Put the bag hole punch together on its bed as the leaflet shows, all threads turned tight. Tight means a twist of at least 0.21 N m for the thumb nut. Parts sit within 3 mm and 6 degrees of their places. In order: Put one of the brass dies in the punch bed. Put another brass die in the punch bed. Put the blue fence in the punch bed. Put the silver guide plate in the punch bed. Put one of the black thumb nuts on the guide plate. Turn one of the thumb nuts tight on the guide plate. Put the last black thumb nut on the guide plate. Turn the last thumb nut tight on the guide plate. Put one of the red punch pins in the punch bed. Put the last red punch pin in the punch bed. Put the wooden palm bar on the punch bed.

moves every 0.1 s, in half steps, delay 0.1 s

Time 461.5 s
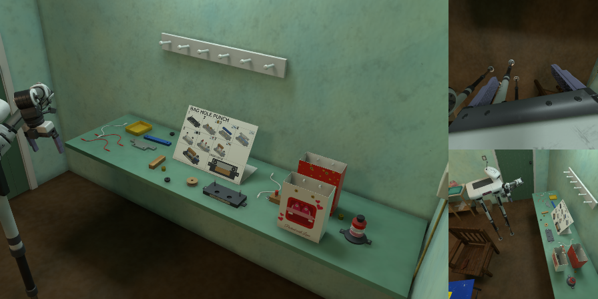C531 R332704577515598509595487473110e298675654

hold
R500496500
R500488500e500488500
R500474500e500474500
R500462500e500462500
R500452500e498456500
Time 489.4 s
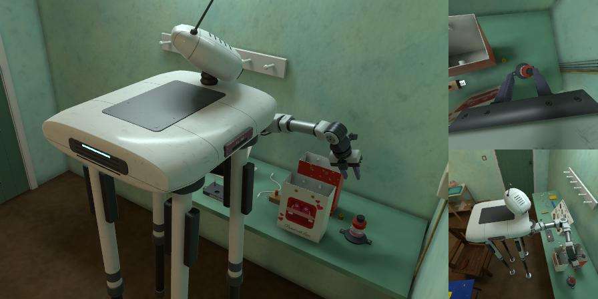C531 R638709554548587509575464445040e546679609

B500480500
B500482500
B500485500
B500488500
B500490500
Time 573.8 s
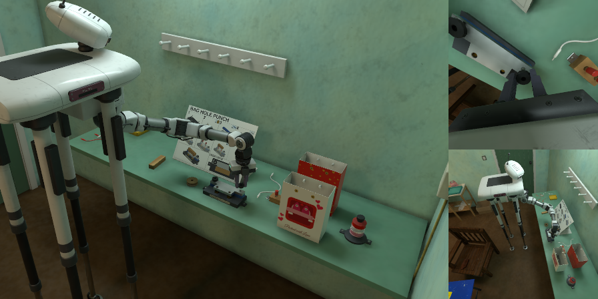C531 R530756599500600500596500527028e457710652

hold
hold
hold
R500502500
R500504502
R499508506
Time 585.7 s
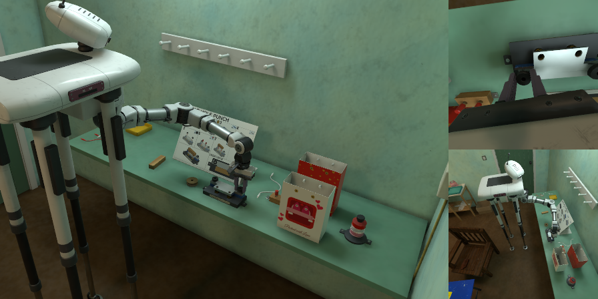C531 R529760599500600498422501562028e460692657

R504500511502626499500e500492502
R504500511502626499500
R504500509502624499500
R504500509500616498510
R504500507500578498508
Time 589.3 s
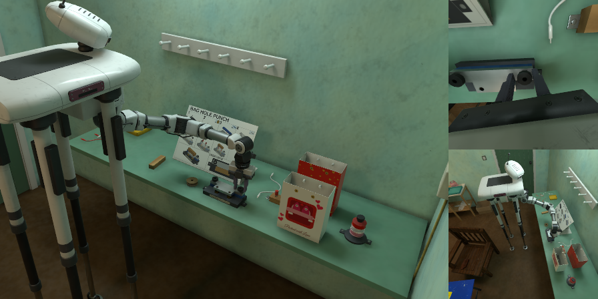C531 R530760600500600500600500493036e457709654

R500500500500374500500
R500502498502382500464
R500502500500422500500
R500500500500466500500
R500498500500492500500
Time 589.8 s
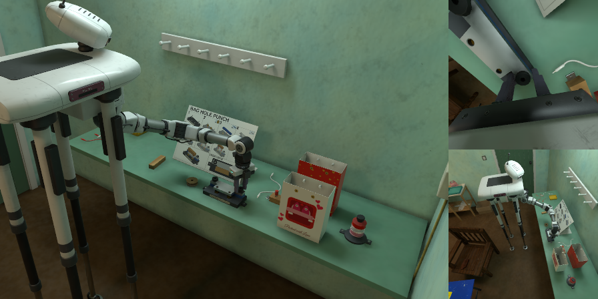C531 R529760600500600500581501558029e456713652

hold
hold
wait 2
R502498500500550500500
R502498500500600500500
R502498500500624500500
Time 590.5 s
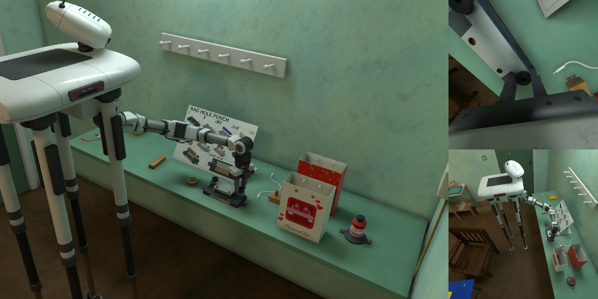C531 R530760600500600500592501539029e457711653

R502498500500626500500e504476509
R500498500500626500500
R498498500500626500500
R498498501500626500500
R496498501500626500500
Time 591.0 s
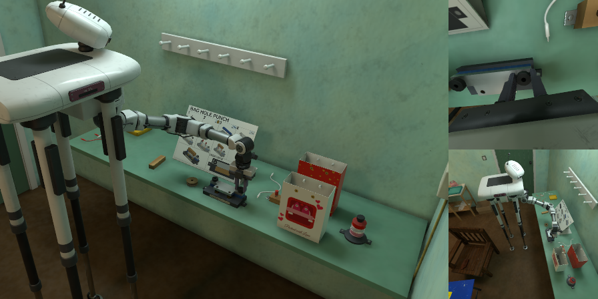C531 R530761600501600500569500427029e458704655

R496498501500626502500
R493498503500626502500e501484506
R493498504500626502500
R493498504500626502500
R492498506501626502500
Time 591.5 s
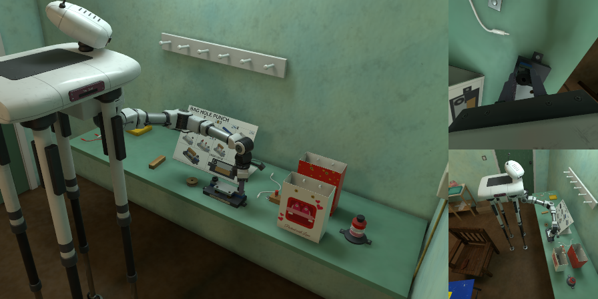C531 R531761599502600499465500406029e459699656

R494498509501626502500
R494498509501624502500e501486504
R495498511503624503500e499490504
R495498511504626501500e501484504
R497498512504626501500e501480504
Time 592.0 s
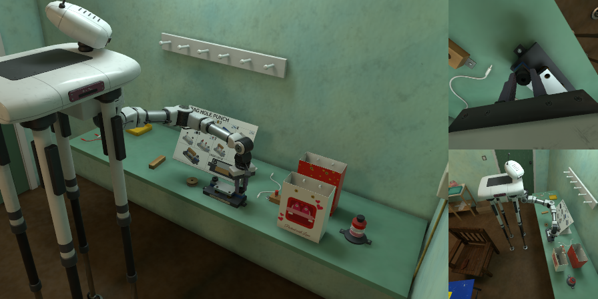C531 R530761599501600498401501490029e459696657

R499498514504624501500
R499498514502624500500
R501498513502624499500
R501498513502624499500
R504498511502626499500
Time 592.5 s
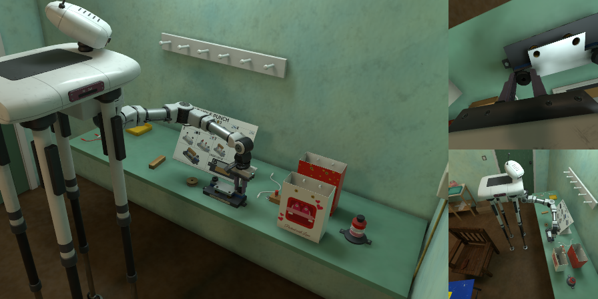C531 R529761599500600498437501578029e460692657

R504498511502626499500e500492502
R504498509500624498500
R504498509500616498510
R504498507500578498507
R505498505500528498500
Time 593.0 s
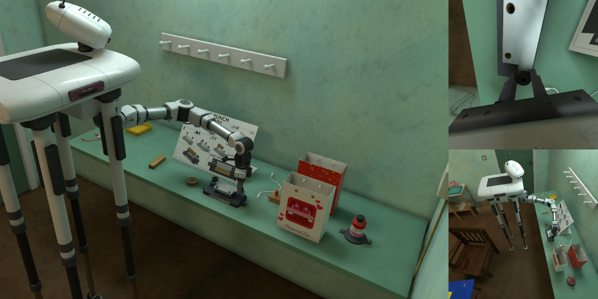C531 R529761600499600499538501593029e460689657

R505498505500460498500
R503498505500408498500
R500500502500382498500
R502500500500378500500
R502500500500376500500e496516501
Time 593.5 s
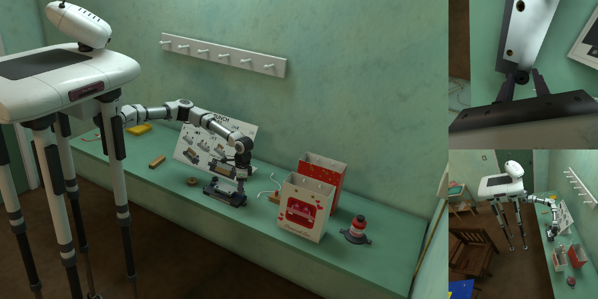C531 R530760600500600499472501596036e460690658

R500500500500376500500
R500502500500378500500
R500500500500378500500
R500500500500378500500
R500500500500378500500e496514501
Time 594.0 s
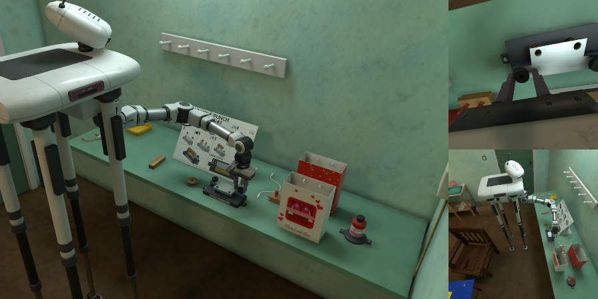C531 R530760600500600499402501520036e459693658

R500500500500378500500
R500500500500378500500
R500500500502378500500e497520497
R500502500502386500464
R500502498500424500500
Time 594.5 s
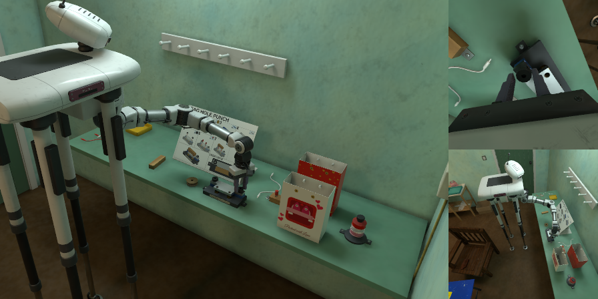C531 R530761600500600500428500431036e459698657

R500500500500466498500
hold
hold
hold
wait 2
R503500505500548500500
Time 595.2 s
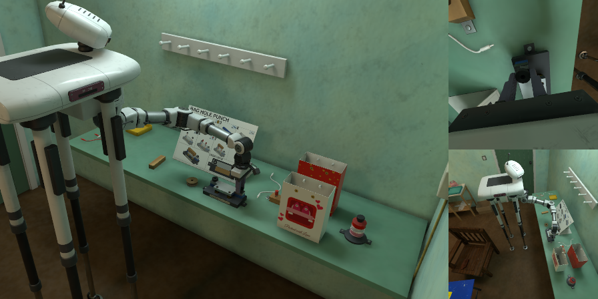C531 R529761600500600499447500415028e459698657

R503500505500596500500
R503500503500622500500
R503500503500624500500
R501500502500624500500
R500500502500624500500e499488504
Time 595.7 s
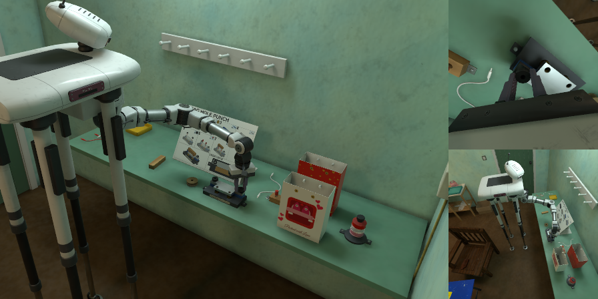C531 R530761600500600499400500494028e459694657

R500500502500624500500
R498500501500624500500
R498500501500626500500
R497500503500626500500e502492500
R495500503500624502500
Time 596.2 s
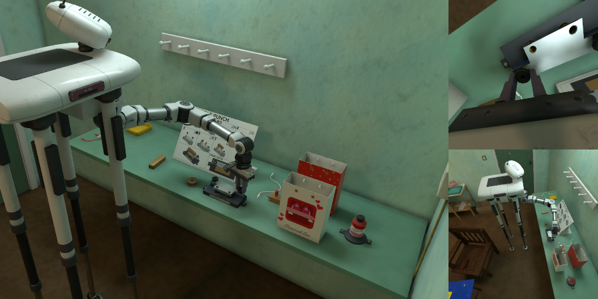C531 R530761600501600499448501585028e460691657

R495500505500624502500
R495498505500626502500
R494498507500618502510
R494498507501578502508
R494498509501530502500
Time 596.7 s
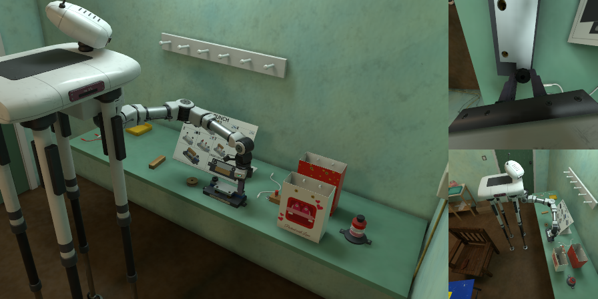C531 R530761599500600499540501592028e461689657

R494498509502472500500e497506503
R494498509502426500500
R500500500500404500500
R502500500500398500500
R501500502500398500500
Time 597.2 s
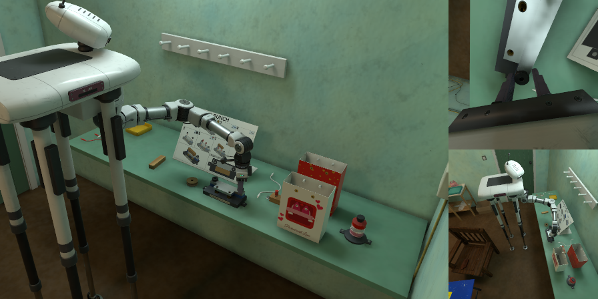C531 R530761600500600500475500597036e460690658

R500500502500404500464
R501500502500436500500
R502500500500476500500
R500502500500532500500
R500500500500576500500e500500500
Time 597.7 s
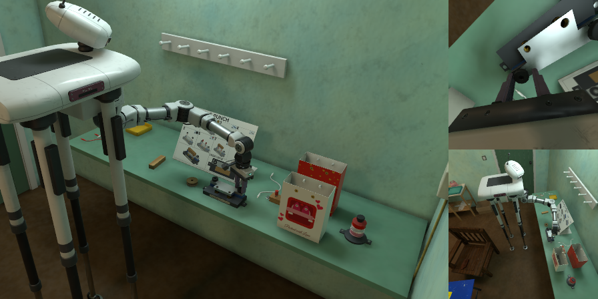C531 R530761600501600499449501586029e460691657

R497500505502598500500
R497500505502602500500
R497500505502604500500
R496500507501598502510
R496500507501566502508
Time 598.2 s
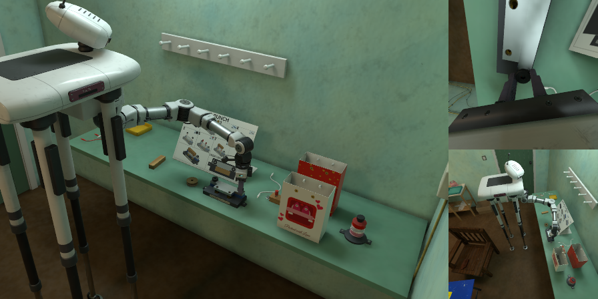C531 R530761599500600499532501595028e460689657

R496500507502524500500
R498500508502470500500
R499500504502426500500
R500500500502404500500e498510500
R502500500500398500500
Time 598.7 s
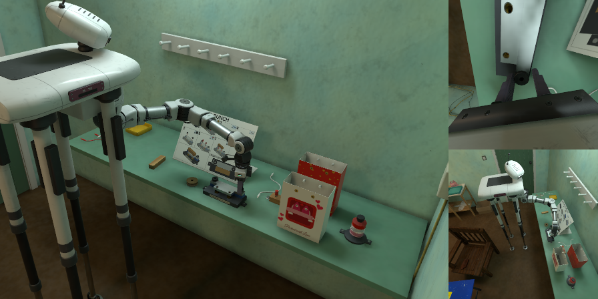C531 R529761600500600500493500600037e460690658

R500500500500398500500
R502500500500404500463
R500500500500436500500
R500500500500478500500
R500500500500532500500
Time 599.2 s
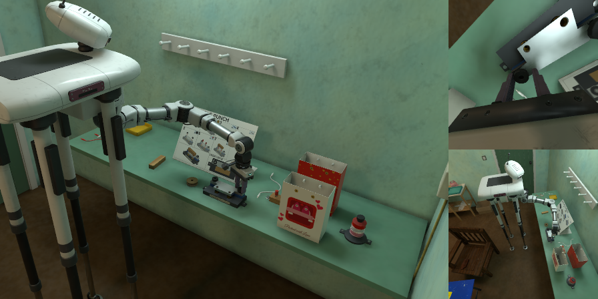C531 R530761600500600499444501583030e460691658

R500500502500574500500
R497500505502598500500
R497500505502604500500e502496499
R497500505502604500500
R496500507502598500510
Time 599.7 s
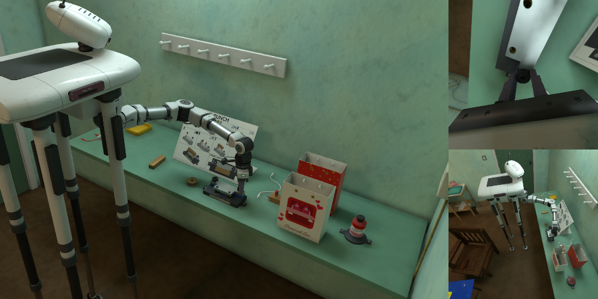C531 R530761599501600499516501599029e460690657

R496500507501566502507
R496500507501530502500
hold
R500500502500504500500
R500500500
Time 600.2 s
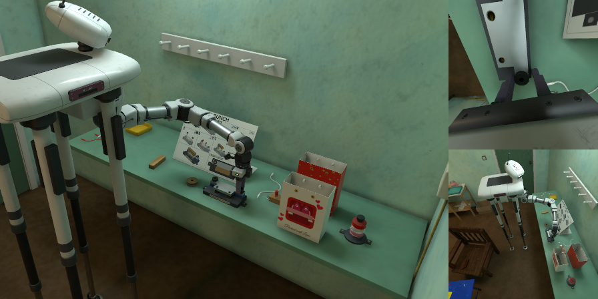C531 R530761600500600499544501590036e460689658

hold
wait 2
R500500500500460500500
R500500500500420500500
R502500500500398500500
R502500500502398500500e498512500
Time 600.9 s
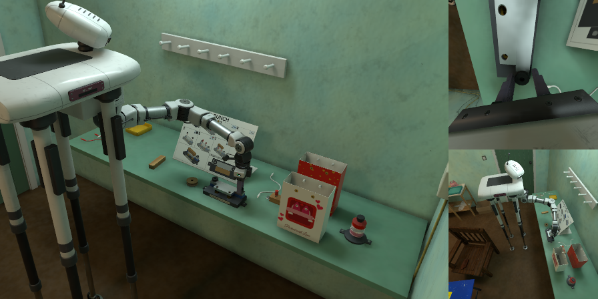C531 R530761600500600499502501600036e460690658

R502500500502398500500
R500500500500404498464
R500500500500436498500
R500500500500478500500
R500500500500532500500
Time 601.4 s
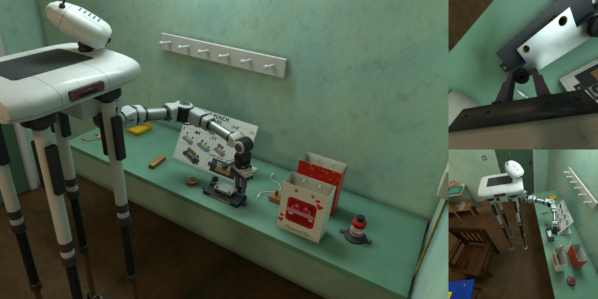C531 R530761600500600500442501581036e460691657

R500500502500574500500
R497500505502598500500
R497500505501604502500
R497500505501604502500
R496500507501598502510e500498500
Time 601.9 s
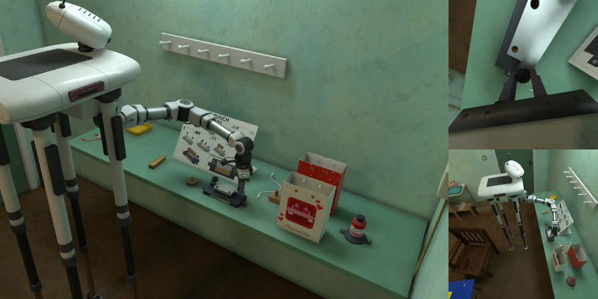C531 R530761599500600499507501600029e461689657

R496500507502566500507
R496500507502524500500
R497500503500470500500
R500500500500426500500
R502500500500404500500
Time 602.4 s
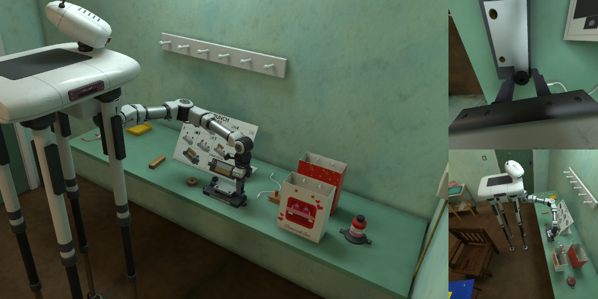C531 R529761600500600499520500598036e460690658

R502500500500398500500
R501500502500396500500
R501500502500404500464
R500500502500436500500
R501500506502476500500
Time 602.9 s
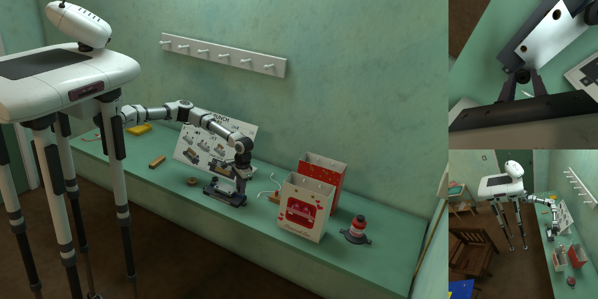C531 R530761599500600499444501583029e460691657

R501500506502530500500
R501500506502574500500e500500500
R500500508502598500500
R500500508500604500500
R500500508500604500500
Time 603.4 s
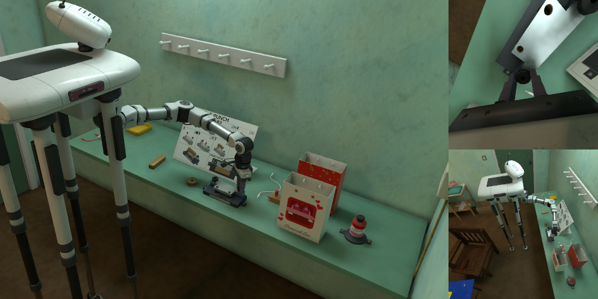C531 R530761599500600499498501600029e460690657

R501500506502598500510
R501500506502566500507
R501500506500524500500
R500500508500470500500
R500500502500426500500
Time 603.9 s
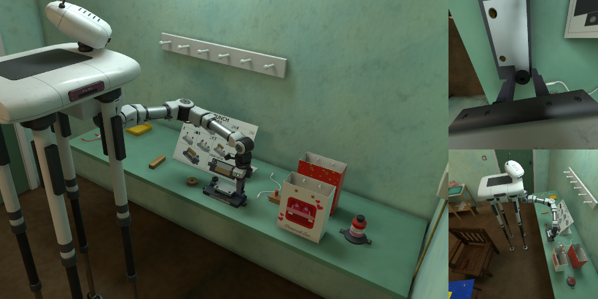C531 R530761601500600499540501592039e460689658

R500500500502404499500
R502500500502398499500e498512500
R500500500500398500500
R500500500500404500464
R500500500500436500500
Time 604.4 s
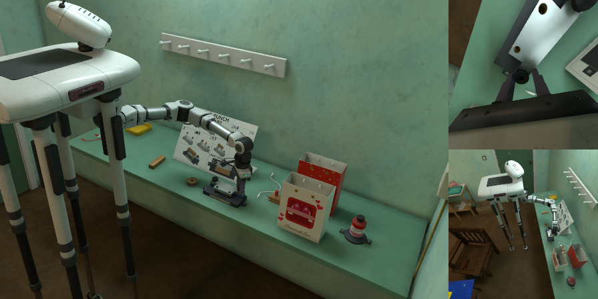C531 R530761600500600499459501591031e460691657

R501500506500476500500
R501500506500532500500
R499500506502576500500
R499500506502598500500
R499500506502604500500
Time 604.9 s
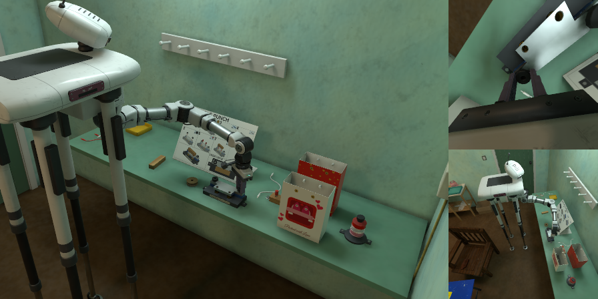C531 R530761599500600499471501596028e460690657

R498500508502604500500
R498500508500598500510
R498500508502566500508e497498503
R498500508502532500500e500504500
hold
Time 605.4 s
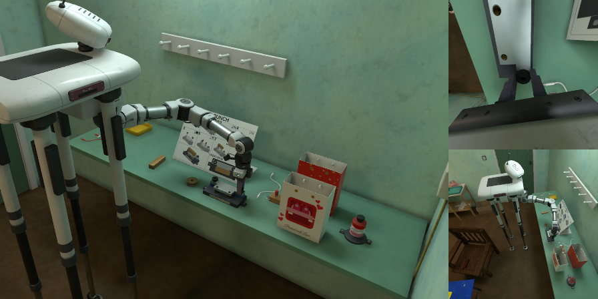C531 R530761600500600499542501591031e460689657

hold
R500500500
hold
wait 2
R500500498500460500500
R500500498500420500500
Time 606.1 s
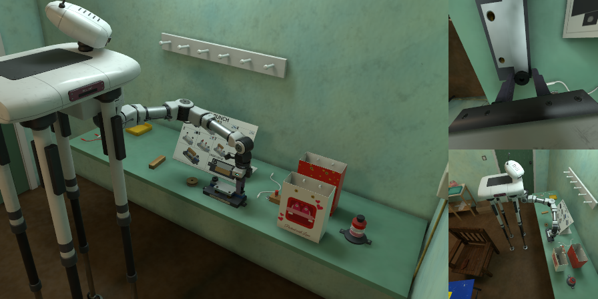C531 R530761600500600500536500593036e460689657

R500500500500400500500
R500500500500400498500
R500500500500398498500
R502500500500404500464
R502500500500436500500
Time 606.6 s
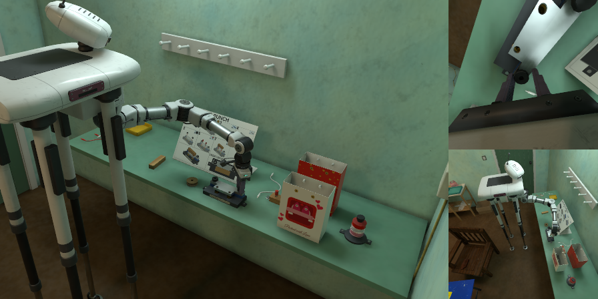C531 R530761600500600500451500587037e460690657

R500500500500478500500
R498500500500532500500
R497500503500574502500e500500500
R497500505501598502500
R497500505502604500500
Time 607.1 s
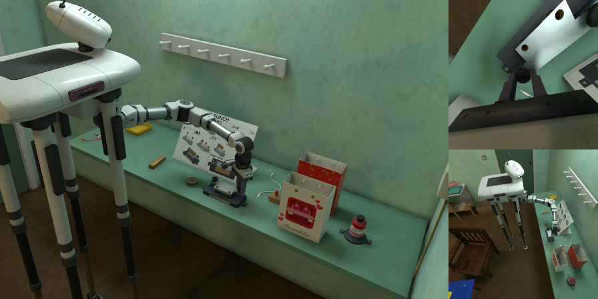C531 R530761600500600499479501598029e460690657

R497500505502604500500
R496500507502598500510
R496500507501568502507
R498500508502526500500
R501500506502472500500
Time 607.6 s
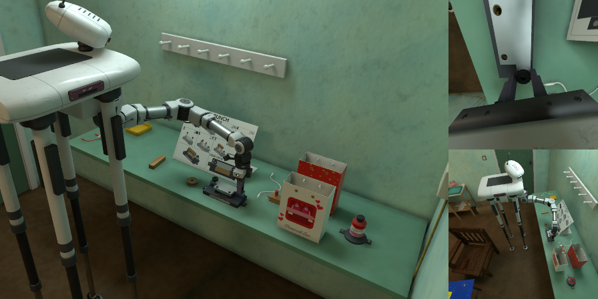C531 R530761600500600499542501591029e460689657

R501500506502428500500e498510501
R500500500500404500500
R501500502500398500500
R502500500500398500500
R501500502500404500464
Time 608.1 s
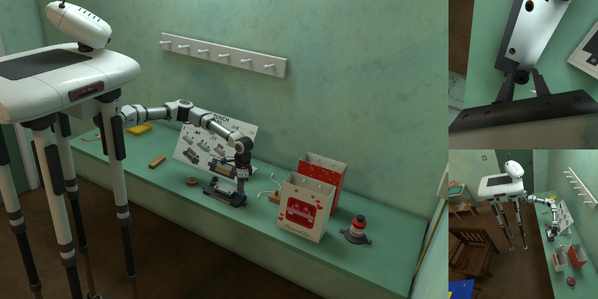C531 R530761600500600499466501594036e460691658

R500500502500436500500
R501500506502476500500
R499500506502532500500
R499500506502570500500
R499500506502572500500
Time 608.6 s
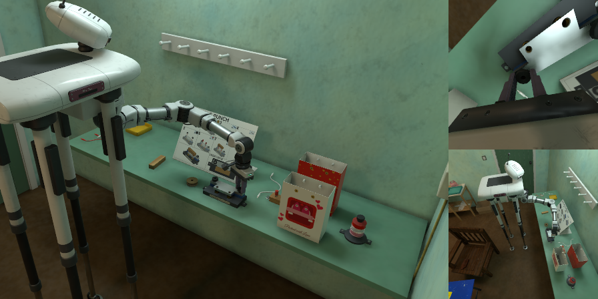C531 R530761599500600499461501592028e460690657

R499500506502554500500
R499500506502542500500
R496500507502540500500
R496500507502540500500e500504500
R496500507501544502500
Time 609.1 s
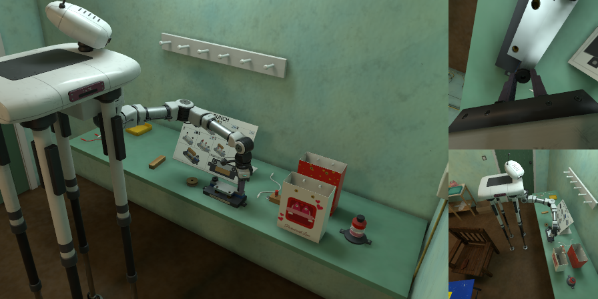C531 R530761599501600499494501600029e460690657

R498500508501564502500
R498502508502582500510
R498502508502564500507
R498502508502526500500
R500500508502472500500
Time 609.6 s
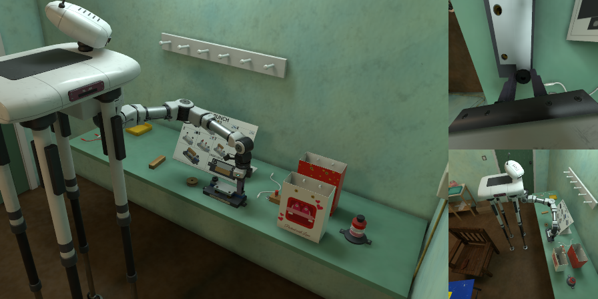C531 R530760600500600499541501591029e460689657

R501500506502430500500
R500500500502406500500
R502500500502400499500
R501500502500398498500e498512501
R500500502500404500464
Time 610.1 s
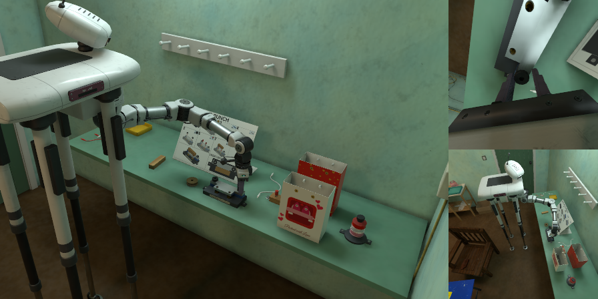C531 R530761600500600500475500597036e460690658

R500500500500436500500
R501500506500472500500
R500500500500508500500
hold
hold
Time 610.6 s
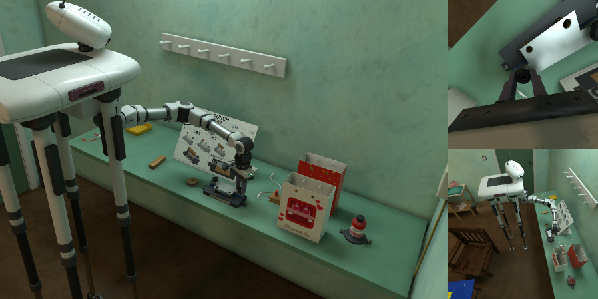C531 R530761600500600499445501584029e460691657

R498500501
hold
R498500501500508500500
R498500501500520500500
R498500501500528500500
hold
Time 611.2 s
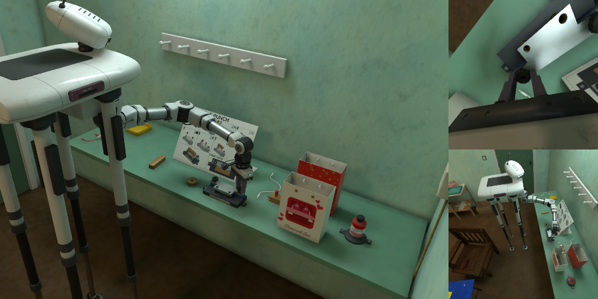C531 R530761600501600499454501589029e460691657

R498500501501510502500
hold
hold
R498500501500516500500
R498500501500528500500
